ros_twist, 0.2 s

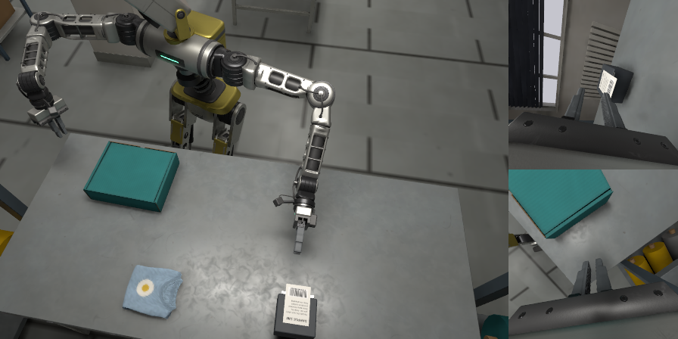R 454 -278 193, 15 17 -97, 99 -8 14, 11. L 439 650 158, 93 29 -21, -20 -6 -98, 32. Base. Camera 836 713 1207, -47 -25 -84, -47 88 0

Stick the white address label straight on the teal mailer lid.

right_twist: {linear: {x: 0.000, y: 0.000, z: 0.000}, angular: {x: 0.00, y: 0.00, z: 0.00}}
right_gripper: {position: 0.011}
left_twist: {linear: {x: 0.006, y: 0.009, z: -0.021}, angular: {x: 0.00, y: -0.04, z: 0.02}}
left_gripper: {position: 0.032}
cmd_vel: {linear: {x: 0.000, y: 0.000}, angular: {z: 0.00}}
